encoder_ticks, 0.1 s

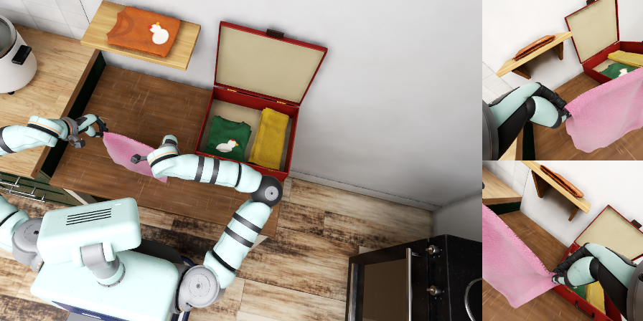R joints 109 48 -58 119 113 -116 136, 448 -4 1092, 0 19 -98, 100 0 0, 0, tips 13 33 105, 19 43 106, 4 38 104. L joints 79 93 -37 131 114 -82 95, 448 202 1093, 1 -35 -94, -100 0 -1, 0, tips 15 -40 101, 18 -47 105, 4 -40 103. Torso joints 189. Base. Camera 75 -221 2036, 40 -2 -92, 23 -96 12
3283,2596,1387,3406,3334,727,3595,0,13,33,105,19,43,106,4,38,104,2949,3107,1629,3538,3343,1110,3134,0,15,-40,101,18,-47,105,4,-40,103,189,0,0,2048

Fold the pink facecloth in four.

3283,2596,1386,3406,3335,727,3596,0,17,67,87,14,19,93,4,30,99,2950,3107,1629,3538,3343,1110,3135,0,17,-60,90,16,-28,95,4,-37,100,189,0,0,2048
